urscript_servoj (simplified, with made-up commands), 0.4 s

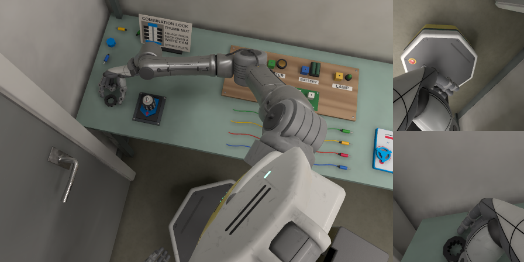R joints 25 41 -36 87 75 -36 29, 664 -189 821, -10 73 -68, 99 10 -4, 37, tips 12 13 134, 16 85 136, 7 47 80, -11 43 71. L joints -23 34 -15 89 -95 78 -108, 217 181 728, -13 -99 2, 16 0 99, 104, tips 9 10 133, 25 -112 135, 6 -113 135, -11 -113 131. Torso joints 794. Base. Camera 162 35 1920, 14 -25 -96, -85 -52 1
right: servoj([0.4376, 0.7079, -0.6201, 1.5268, 1.3096, -0.6293, 0.5004])
right: rq_move(164)
right: set_thumb([0.012, 0.013, 0.134])
right: set_index([0.016, 0.085, 0.136])
right: set_middle([0.007, 0.047, 0.080])
right: set_ring([-0.011, 0.043, 0.071])
left: servoj([-0.3947, 0.5937, -0.2620, 1.5600, -1.6604, 1.3659, -1.8796])
left: rq_move(0)
left: set_thumb([0.009, 0.010, 0.133])
left: set_index([0.025, -0.112, 0.135])
left: set_middle([0.006, -0.113, 0.135])
left: set_ring([-0.011, -0.113, 0.131])
set_torso([0.794])
set_base([0.000, 0.000, 0.0000])

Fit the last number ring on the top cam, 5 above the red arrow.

right: servoj([0.4373, 0.6975, -0.6249, 1.5197, 1.2977, -0.6226, 0.5027])
right: rq_move(182)
right: set_thumb([0.013, 0.016, 0.134])
right: set_index([0.016, 0.076, 0.136])
right: set_ring([-0.011, 0.044, 0.070])
left: set_middle([0.007, -0.113, 0.135])
set_base([0.000, 0.000, 0.0002])
